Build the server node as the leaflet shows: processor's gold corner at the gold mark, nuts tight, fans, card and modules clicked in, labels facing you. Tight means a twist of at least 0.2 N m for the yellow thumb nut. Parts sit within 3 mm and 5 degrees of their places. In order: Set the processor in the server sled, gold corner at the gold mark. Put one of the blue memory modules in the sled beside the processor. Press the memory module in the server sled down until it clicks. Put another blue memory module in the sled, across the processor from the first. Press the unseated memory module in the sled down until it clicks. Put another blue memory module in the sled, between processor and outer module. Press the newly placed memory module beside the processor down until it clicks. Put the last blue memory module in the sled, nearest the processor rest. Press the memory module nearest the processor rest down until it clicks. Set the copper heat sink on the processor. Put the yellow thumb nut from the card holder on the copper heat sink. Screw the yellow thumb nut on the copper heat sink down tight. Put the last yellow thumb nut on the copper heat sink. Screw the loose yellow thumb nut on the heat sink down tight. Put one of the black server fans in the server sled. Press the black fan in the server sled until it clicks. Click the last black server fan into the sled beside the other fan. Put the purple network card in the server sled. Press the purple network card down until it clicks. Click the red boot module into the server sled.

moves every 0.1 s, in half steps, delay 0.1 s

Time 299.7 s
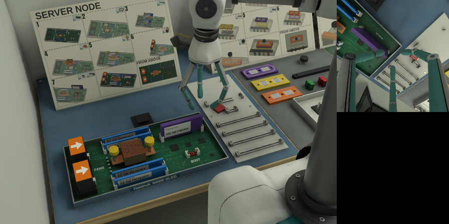C543 R521670441499600499587501549049t500469700i527516700m474515699e610597429

R528508537498590500500e526500493
R528508535498590500500e520504495
R526506537500590500500e520506495
R526510535500590498500e522508495
R526510537500592498500e520506495
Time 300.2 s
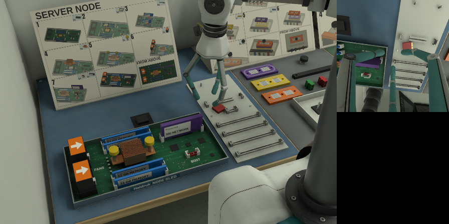C543 R527672449498600499599501488049t500469700i527516700m474515699e614597428

R528510537498592498500e518504495
R526510537498588500500
R526514535498584500500
R519520527500568500500
R513528517500546498500
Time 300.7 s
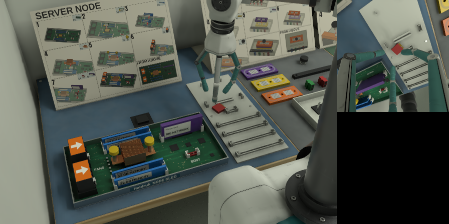C543 R532674457498600498574500433049t500469700i527516700m474515699e618598427

R506526508500526500500
R502518502
hold
hold
hold
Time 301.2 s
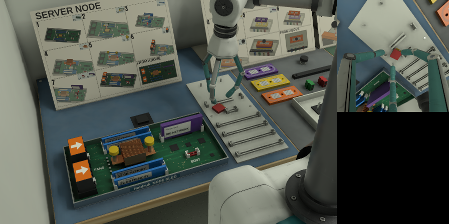C543 R534679459497600498558500418049t500469700i527516700m474515699e619600427

R498508496502500498500
R498518498502498496500
R496532498504498496500
R496540498
R496542498502500498500
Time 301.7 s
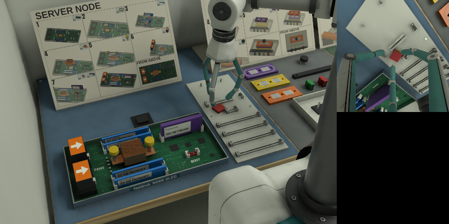C543 R534682459499600500558500419049t500469700i527516700m474515699e618600428

R498536498
R498526498
R498516496
R498508496
hold
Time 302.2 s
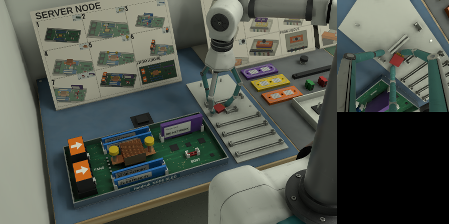C543 R534688459500600500558500419049t500469700i527515700m474515699e617603428

Ri499500500
Rt500506500i494497500m505497500
Rt500512500i489494500m510494500
Rt500512500m510494500
Rt500501499i498499499m502499499
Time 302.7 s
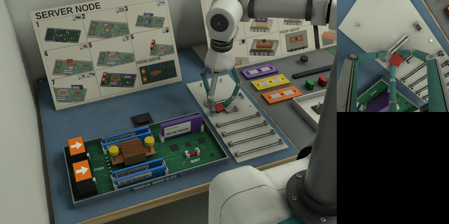C543 R534688459500600500558500419036t500478700i523513700m478512700e617603429

Rt500500498i493497497m506497497
Rt500504497i488494495m511495495
Rt500507497i486493496m513494496
Ri487495497
Rt500500501i490497498m510498498
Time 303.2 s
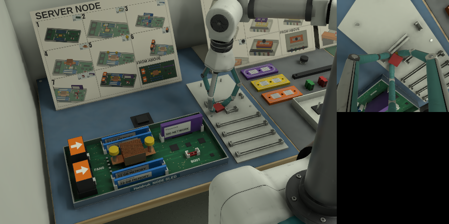C543 R534689459500600500558500419028t500484696i521510698m479508698e616604429

Rt500496502i494499499m507500499
hold
hold
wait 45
R500492498
R496482500
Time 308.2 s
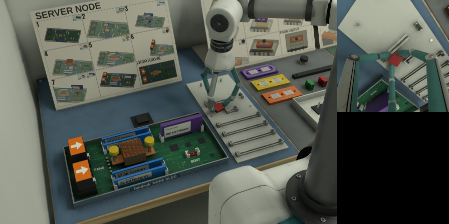C543 R534689459500600500558500419031t500481698i522510698m479509698e617603429

R477466511500498496500
R449454523499496490500t500504499i491497498m510497498
R416454538497492484500t500505499i490495498m511496498e375472525
R391462552497490478500t500505499i488492497m512495497
R377482559497490476500t500504499i486494496m513496497
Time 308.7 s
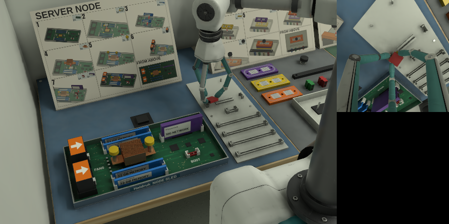C543 R526682464505600499560496420026t500485697i521509699m481507698e608601431

R377500557497490476500i486495496
R394520546497492480500m512498497
R420532534499494486500
R453526520500496492500
R478516509502498496500
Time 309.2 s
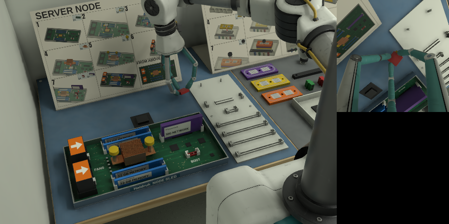C543 R506684474520598496563484424023t500488696i521508699m482504698e571602431

hold
hold
hold
hold
hold
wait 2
